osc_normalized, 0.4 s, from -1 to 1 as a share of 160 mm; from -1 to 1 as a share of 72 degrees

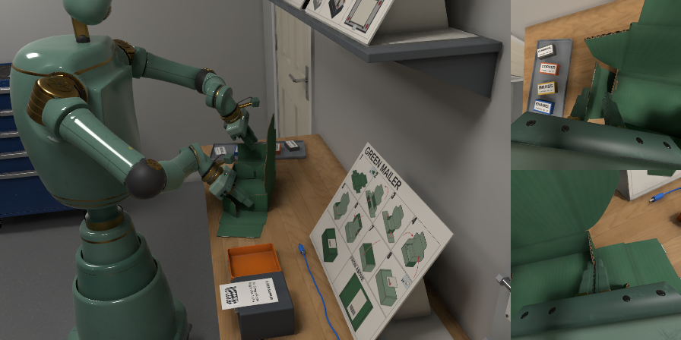R 502 -107 38, 74 -5 -67, -7 -100 1, 2. L 503 127 128, 43 27 -86, -6 -94 -33, 26. Base. Camera 641 -1318 735, -8 89 -44, 100 7 -5

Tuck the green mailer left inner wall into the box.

[0.000, 0.000, 0.000, 0.000, 0.000, 0.000, 0.99, 0.144, 0.449, -0.040, -0.329, 0.026, 0.002, 0.45, 0.000, 0.000, 0.000]
